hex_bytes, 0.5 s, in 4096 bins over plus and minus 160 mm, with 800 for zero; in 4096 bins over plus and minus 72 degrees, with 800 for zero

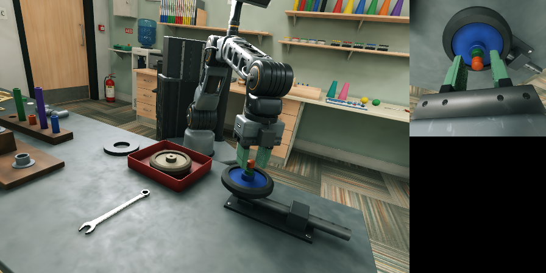R 139 239 468, 0 100 -1, 97 0 24, 40. Base. Camera 366, 4 38 92, 99 -11 0

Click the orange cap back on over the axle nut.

8347F96147FE7FC80000E800800800
